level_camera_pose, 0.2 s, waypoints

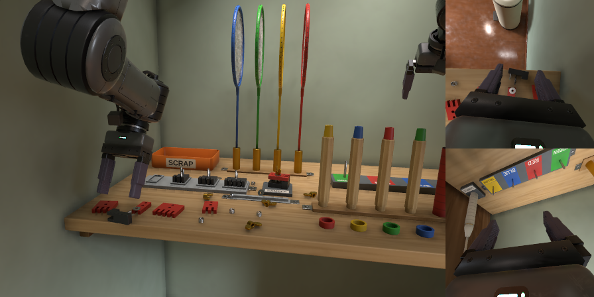R 499 50 832, 18 82 54, -94 -2 34, 94. L -216 247 680, -14 90 -42, -95 0 32, 68. Base. Camera 318, 0 22 97, 100 -1 0
R625513458518582554406498534094 L446562420486590458405500532068 B500500500

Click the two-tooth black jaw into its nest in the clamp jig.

L446562420486590458405500533068
